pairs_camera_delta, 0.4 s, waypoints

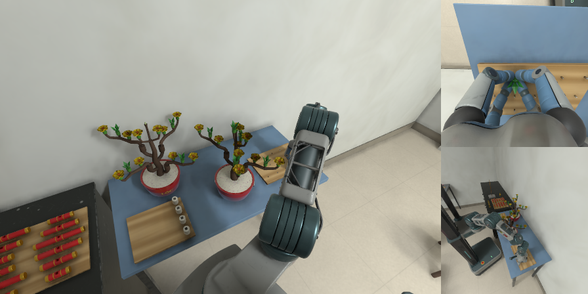R 357 73 1015, 0 72 69, -95 -21 22, 9, tips 0 -13 158, 15 0 157, 0 15 158, -14 0 157. Base. Head -45 44. Camera 788, 0 -72 -69

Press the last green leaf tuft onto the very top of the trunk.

position x=-10 y=-26 z=-23 rotation rx=+0.0 ry=-0.7 rz=-0.7 grip=-9 thumb thumb_x=+0 thumb_y=+7 thumb_z=-4 index index_x=-10 index_y=+0 index_z=-5 middle middle_x=+0 middle_y=-13 middle_z=-6 ring ring_x=+11 ring_y=+0 ring_z=-6 | base forward=+0 left=+0 turn_left=+0.0
